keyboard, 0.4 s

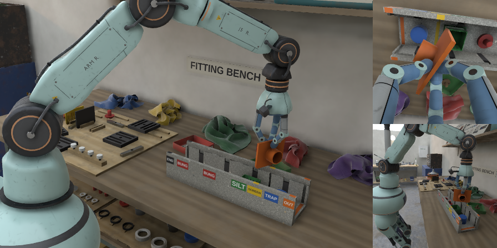R 242 423 930, 0 100 -2, -51 2 86, 1, tips 0 -11 146, 7 5 144, -4 5 146. Base. Camera 616, 1 37 93, 100 -2 0

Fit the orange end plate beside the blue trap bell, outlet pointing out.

> d61 f15 s51 e2 z12
